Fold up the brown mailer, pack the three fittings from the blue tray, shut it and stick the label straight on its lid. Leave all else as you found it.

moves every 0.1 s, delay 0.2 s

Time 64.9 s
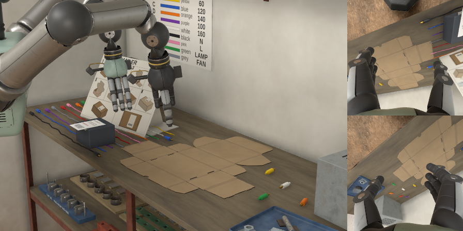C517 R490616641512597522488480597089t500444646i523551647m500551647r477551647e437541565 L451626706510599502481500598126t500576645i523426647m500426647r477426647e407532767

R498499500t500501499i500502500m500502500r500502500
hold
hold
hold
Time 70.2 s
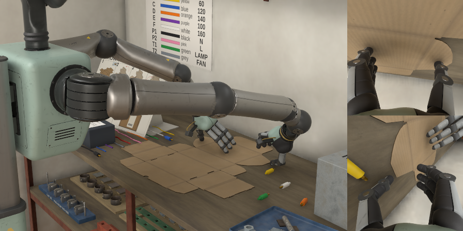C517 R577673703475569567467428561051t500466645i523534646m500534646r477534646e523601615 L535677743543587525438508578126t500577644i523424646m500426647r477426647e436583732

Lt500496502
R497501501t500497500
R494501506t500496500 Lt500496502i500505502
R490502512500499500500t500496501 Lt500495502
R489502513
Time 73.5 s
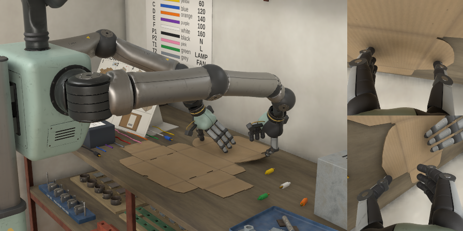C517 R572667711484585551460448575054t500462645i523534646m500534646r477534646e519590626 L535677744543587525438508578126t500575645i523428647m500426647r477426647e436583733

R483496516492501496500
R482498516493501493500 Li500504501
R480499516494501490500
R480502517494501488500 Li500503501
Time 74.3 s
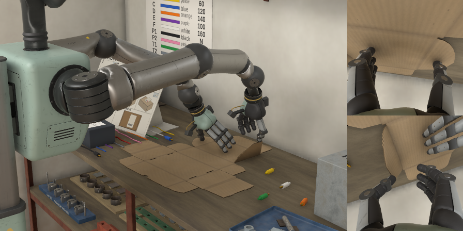C517 R565660720512595530454479586042t500474642i523534646m500534646r477534646e510579638 L535677744543587525438508578126t500574646i523428647m500426647r477426647e436583733

Rt500497503 Lt500494502i500502501
Rt500491504
Rt500487505 Lt500495502i500502501
Rt500484505
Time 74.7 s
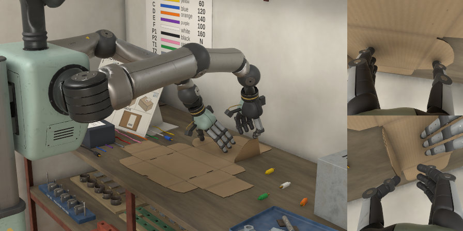C517 R564661720511595530454479586036t500481641i523534646m500534646r477534646e509579639 L535677744543587525438508578126t500574646i523427647m500426647r477426647e436583732

Rt500482505 Lt500496501
Rt500482504 Li500501501
Rt500487503 Lt500496501
R493510502
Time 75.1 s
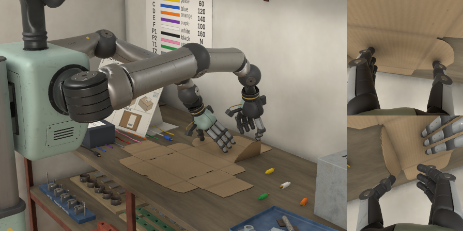C517 R565661720512595529454479586055t500461645i523534646m500534646r477534646e509579639 L535677744543587525438508578126t500574645i523427647m500426647r477426647e436583733

R495504500503499503500t500504500i500498500m500498500r500498500 Lt500496502
R502495495505498507500t500511499i500495500m500495500r500495500 Li500501500
R508492487508497510500
R512496477512496510500t500510499i500495500m500495500r500495500
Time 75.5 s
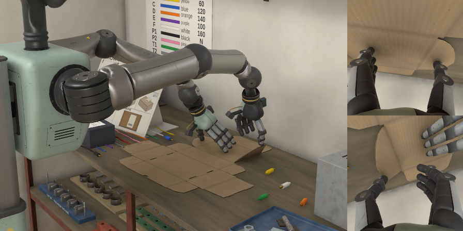C517 R565662719509595531453477585064t500451646i523533646m500533646r477533646e510579637 L535677744543587525438508578126t500575645i523427647m500426647r477426647e436583733

R512501469515495509500t500509499i500495500m500495500r500495500 L496504498
R512505465516494509500t500510499 L490493498
R511506464517493508500t500502500i500499500m500499500r500499500 L480484493499499500500t500497501
R508506464517493508500t500510498i500494499m500494499r500494499 L470481485t500501499i500500501
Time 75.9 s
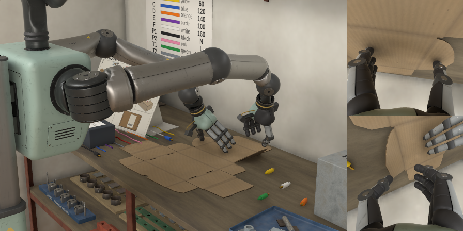C517 R570661708492586550452453574043t500466645i523527646m500527646r477527646e524580614 L534676743542587525438507578126t500573646i523426647m500426647r477426647e435581734

R506505468514494506500t500501500i500499500m500499500r500499500 L461486475500499499500t500503499i500499500
R502503482508497503500t500504500 L455494465500499500500e481487513
Rt500505500i500498500m500498500r500498500 L452499461t500503499e485488509
Rt500516496i500492498m500492498r500492498 L451500460e488492507
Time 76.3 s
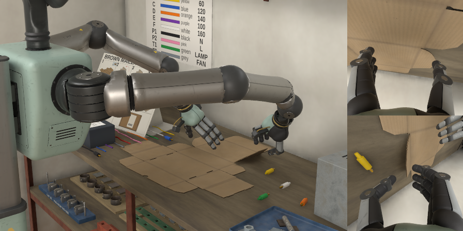C517 R573663696481574564451436559036t500470644i523524646m500524646r477524646e530587597 L519670733543587526437508577126t500574646i523426647m500426647r477426647e425574741

Rt500500501i500501501m500501501r500501501 L450501459e491494505
Rt500498501i500503501m500503501r500503501 L452501460e496496502
R499499499 L456502462e501497499
L463504468e505501497
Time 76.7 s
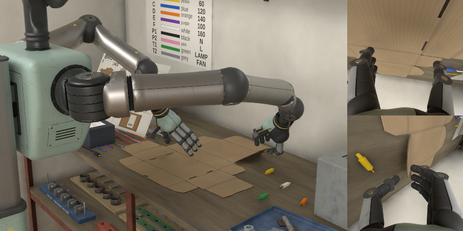C517 R573664697481574564451436559027t500477644i523522646m500522646r477522646e530587597 L500671718543587526437508577126t500575645i523426647m500426647r477426647e421571744

L470507475e508503495
L480511484e508506496
L487514490e507509497
L491516494
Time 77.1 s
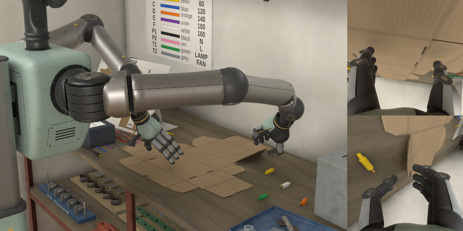C517 R573663696481574564451436559033t500474645i523525647m500525647r477525647e530587597 L484674706543587526437508577126t500575645i523426647m500426647r477426647e424571742

L494513496
L496507497
L496507498
hold
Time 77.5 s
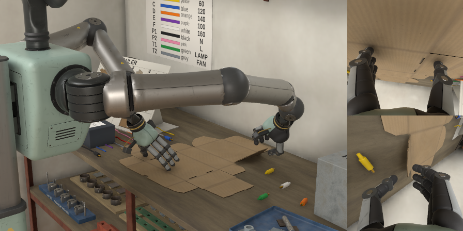C517 R573663696481574564451436559033t500474645i523525647m500525647r477525647e530587597 L483677704543586526437508577126t500577645i523425646m500426647r477426647e425574741

Li500502500
Lt500498500
hold
R498499502 Lt500498501i500503501
Lt500497501
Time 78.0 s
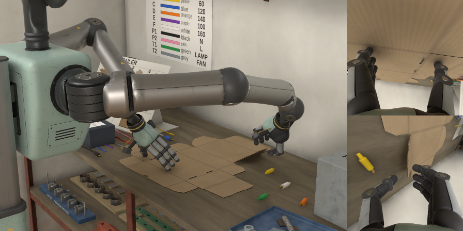C517 R573664696481574564451436559033t500474645i523525647m500525647r477525647e530587597 L483677704543587526437508577126t500577644i523424645m500426647r477426647e426574741

Lt500497502i500504502
R499499500
hold
hold
R499510502 Lt500496501i500505502
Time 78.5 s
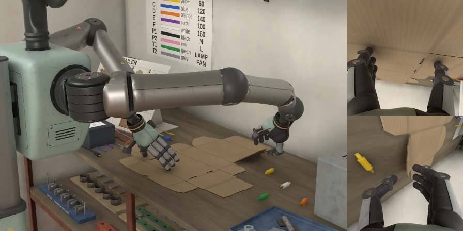C517 R573664697481574564451436559033t500474645i523525647m500525647r477525647e530587598 L483677704543587526437508577126t500577645i523425646m500426647r477426647e425574741

R498520504500499500500
R495520509 Li500505503
R492513513 Lt500496502i500506503
R489508516
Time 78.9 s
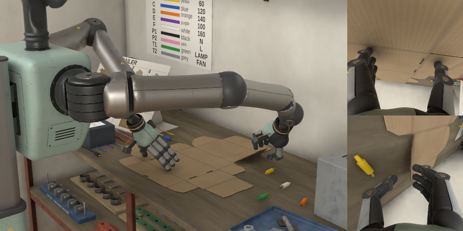C517 R573670699480574564451436559033t500474645i523525647m500525647r477525647e529592602 L483677704543587526437508577126t500577644i523424646m500426647r477426647e425574741

R488505518 Lt500495502
R489504519 Lt500495502i500507502
R488504518
R492503510
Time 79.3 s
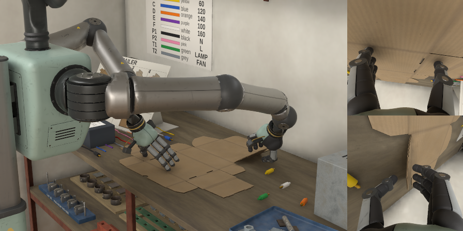C517 R569673707480574564451436559033t500474645i523525647m500525647r477525647e527594607 L483677704543587526437508577126t500577644i523425646m500426647r477426647e425574741

R497500503
Lt500494503i500508503
hold
Rt500501500i500498500m500498500r500498500
Rt500504500i500495500m500495500r500495500 Li500509503
hold
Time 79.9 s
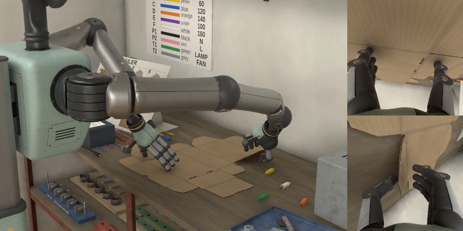C517 R567674710480574564451436559033t500474645i523525647m500525647r477525647e526595609 L483677704543587526437508577126t500576645i523425646m500426647r477426647e426574741

Rt500504500i500495500m500495500r500495500 Lt500494502i500509504
Rt500504500i500495500m500495500r500495500 Li500510504
Rt500504500i500495500m500495500r500495500 Lt500493502
Rt500504500i500495500m500495500r500495500
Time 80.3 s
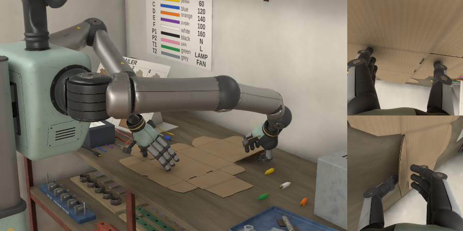C517 R567674710480574564451436559023t500478645i523519647m500519647r477519647e526595609 L483677704543587526437508577126t500576645i523424646m500426647r477426647e426574741

Rt500504500i500495500m500495500r500495500 Li500511504
Rt500504500i500495500m500495500r500495500 Lt500493503
Rt500504500i500495500m500495500r500495500
Rt500504500i500495500m500495500r500495500 Li500512504
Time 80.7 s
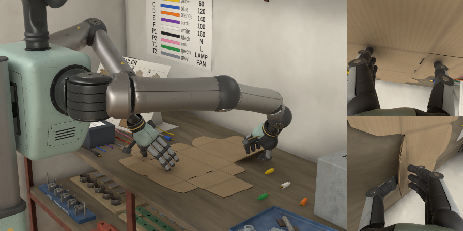C517 R567674710480574564451436559013t500482645i523513647m500513647r477513647e526595609 L483677704543587526437508577126t500577644i523424646m500426647r477426647e425574741

Rt500504500i500495500m500495500r500495500 Lt500492503
Rt500504500i500495500m500495500r500495500
Rt500502499i500499499m500499499r500499499 Li500512504
Rt500511495i500494497m500495497r500495497 Li500513504
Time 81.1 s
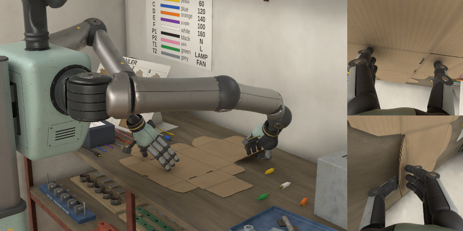C517 R567674710480574564451436559003t500486645i523507647m500507647r477507647e526595609 L483677704543587526437508577126t500577644i523425646m500426647r477426647e425574741

Rt500522488i500489494m500489494r500490494
Rt500527484i500484492m500485493r500486493
R499499499m500486493 Lt500491503
Ri500484492m500485493r500486494 L497507499t500491504
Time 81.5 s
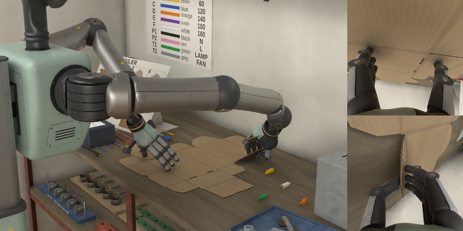C517 R567674710480574564451436559000t500490643i523507646m500506645r477505645e526595609 L483677704543587526437508577126t500577644i523425646m500426647r477426647e425574741

Li500514505
Ri500484492
R499498499 Lt500491504i500515505
R498493497503498497500
R496486495508496494500 Lt500490503
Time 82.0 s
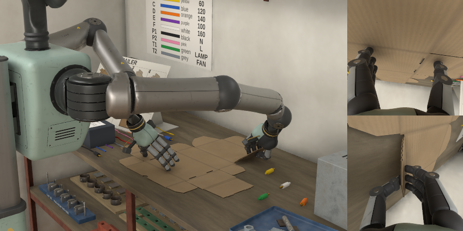C517 R567674710480574564451436559000t500490643i523506646m500505645r477504645e526595609 L483677704543587526437508577126t500576645i523425646m500426647r477426647e425574741

R494478492511495491500
R491472490513493489500 Li500516505
R487468487514491487500
R484467485515489485500e504489457
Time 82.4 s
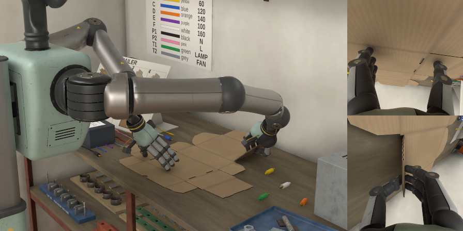C517 R565667708484567572441435548000t500490643i523507646m500505645r477504645e530593594 L482677704543587526437508578126t500576645i523425646m500426647r477426647e425574741

R480469482515488483500
R475471479515488482500 Li500517505
R472475476514487480500t500524486i500482491m500485492r500489494
R471479475513487479500
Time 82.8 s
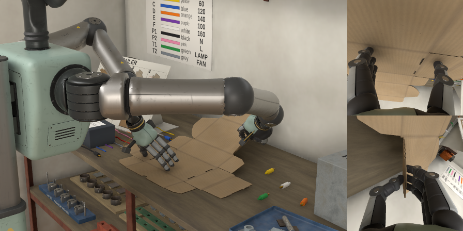C517 R558654701487553584421444524000t500490643i523507647m500505646r477503644e531589574 L482677704543587526438507578126t500576645i523425646m500426647r477426647e425573741

R471483475511485481500
R472487476510484483500 Li500517505
R474491477509483484500 Lt500491504
R475496478507484484500i500480489r500490496e495495482 Le502507500
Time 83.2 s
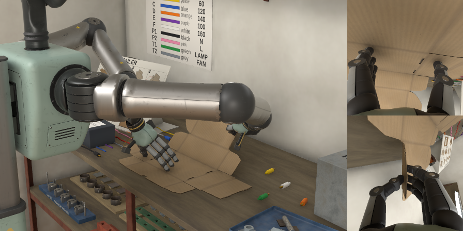C517 R547645691485541590405468499000t500490643i523508647m500505646r477502644e528588558 L482677703543587525438508578126t500575645i523426646m500426647r477426647e425574742

R475499479505485483500
R476502480504486482500
R479505482505487483500
R483506486504489486500 Lt500492503
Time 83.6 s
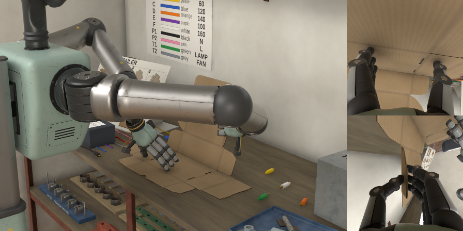C517 R537643682476536590403494476000t500491643i523508647m500505646r477502644e525586549 L482677703543587525438508578126t500575645i523426647m500426647r477426647e425574742

R494504496500496496500
R504502506496503506500
R511500512494507511500
R512500513493508512500 Lt500492502
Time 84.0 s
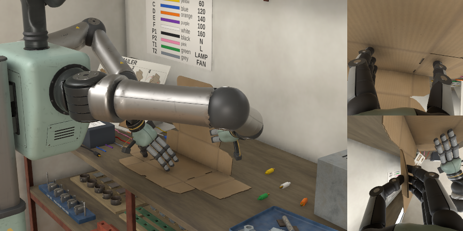C517 R532643678471535589406508467000t500491643i523507647m500505646r477503645e524587547 L482677703543587525438508578126t500575646i523426647m500426647r477426647e425574742

R507501509495505508500
Rt500523487r500489494 L498506501
R499501501499501500500 L494498503t500492503
L489490507499498501500t500493503
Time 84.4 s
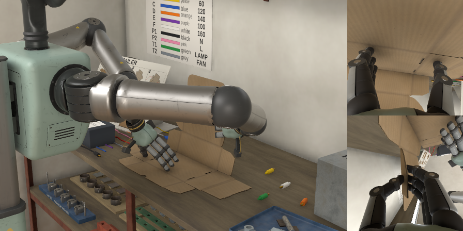C517 R536643682474536589404494474000t500491643i523507647m500505646r477503645e525587550 L482677703543587525438508578126t500575645i523426647m500426647r477426647e425574742

L486487520497495505500t500499501
L484487533494492510500t500505498i500495499e470488516
L482491545492490514500t500506498i500487497e464490518
L481495552490489517500t500505498i500487496e466494516
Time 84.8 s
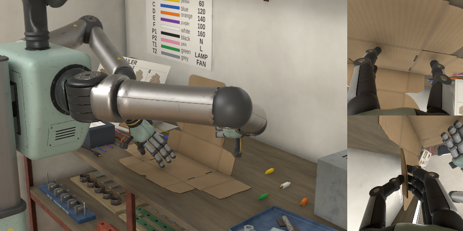C517 R537643682475536590403494475000t500491643i523507647m500505646r477503645e525587550 L479674707538589525435507575126t500569647i523441651m500426647r477426647e420571745

L481498553490488517500i500492497e474498512
L482499551490489516500i500496498e484500507
L483501544492491514500
L485502537494492511500
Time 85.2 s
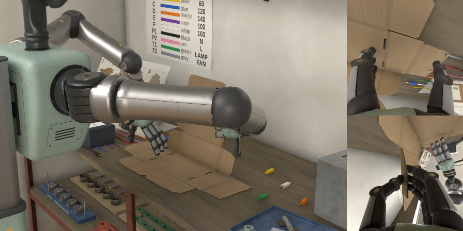C517 R537643682475537590403494475000t500491643i523507647m500505646r477503645e525587550 L470672731510598515422499562126t500575645i523427647m500426647r477426647e404568753

L487505529496494508500
Rt500522488i500480488m500484491 L489507522497496506500
L491509515
L492510509500499501500
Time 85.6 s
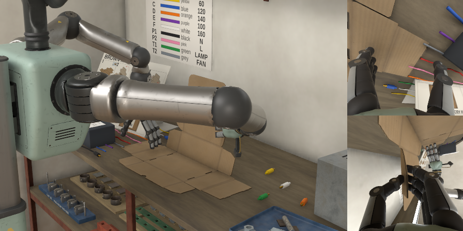C517 R537643682475537590403494475000t500491643i523507647m500505646r477503645e525587550 L464673747494600506416491554126t500575645i523426647m500426647r477426647e403570754

L493510507
L494510506
L494509505
Lm500503501
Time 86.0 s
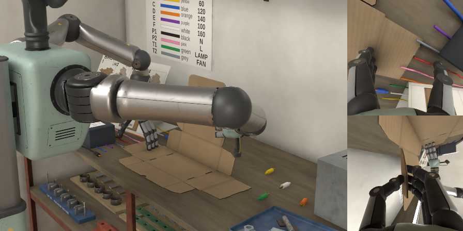C517 R536643682475537590403494475000t500491643i523507646m500505645r477503645e525587550 L462677750492600505416491553126t500575645i523424646m500424646r477424646e401572755

Li500505502m500505502r500505502
Lm500506503r500507503
R498501499500499499500 Li500507503m500507503
R490503490502498494500e496498490 Li500507503m500508503r500508503
